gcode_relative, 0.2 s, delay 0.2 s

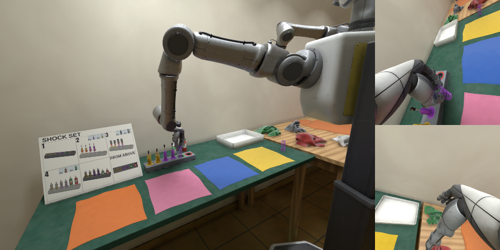R 561 31 498, 0 0 -100, 100 0 0, 104, tips 9 -10 133, 25 112 135, 7 113 135, -11 113 131. L 344 641 130, 0 0 -100, -86 50 0, 17, tips 16 -33 134, 26 -67 136, 6 -66 135, -11 -46 63. Base. Camera -537 626 482, 97 -4 -25, -6 -100 -6

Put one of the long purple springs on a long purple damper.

T2 G91 G1 X8.2 Y22.4 Z26.5 A0.0 B0.1 C5.9 S2.5
T2 M100 (thumb) 0.0 1.0 0.1
